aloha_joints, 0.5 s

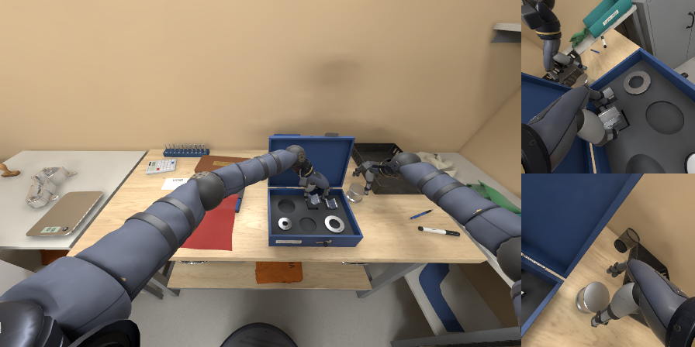R joints 68 42 -73 61 68 -47 11, 713 -325 998, 0 0 -100, 99 16 0, 92, tips 15 -6 125, 24 100 126, 7 100 125, -10 40 66, -21 39 60. L joints 71 -2 -78 46 93 -57 -41, 599 -123 987, -5 1 -100, -16 99 2, 35, tips 15 -21 124, 23 -71 126, 6 -71 125, -10 -43 56, -22 -42 51. Torso joints 823. Base. Head 10 43. Camera 132 14 1539, 71 12 -69, 17 -99 0
[1.231, -0.036, -1.369, 0.802, 1.619, -1.002, -0.724, 0.36, 0.015, -0.021, 0.124, 0.023, -0.071, 0.126, 0.006, -0.071, 0.125, -0.010, -0.043, 0.056, -0.022, -0.042, 0.051, 1.185, 0.729, -1.272, 1.062, 1.191, -0.823, 0.192, 0.95, 0.015, -0.006, 0.125, 0.024, 0.100, 0.126, 0.007, 0.100, 0.125, -0.010, 0.040, 0.066, -0.021, 0.039, 0.060, 0.823, 0.000, 0.000, 0.000, 0.171, 0.758]

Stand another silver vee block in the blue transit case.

[1.249, -0.056, -1.461, 0.809, 1.605, -0.957, -0.680, 0.21, 0.016, -0.043, 0.119, 0.022, -0.058, 0.123, 0.006, -0.060, 0.122, -0.011, -0.043, 0.056, -0.022, -0.042, 0.051, 1.183, 0.731, -1.272, 1.065, 1.190, -0.822, 0.194, 0.95, 0.015, -0.006, 0.125, 0.024, 0.100, 0.126, 0.007, 0.100, 0.125, -0.010, 0.040, 0.066, -0.021, 0.039, 0.060, 0.824, 0.000, 0.000, 0.000, 0.170, 0.758]
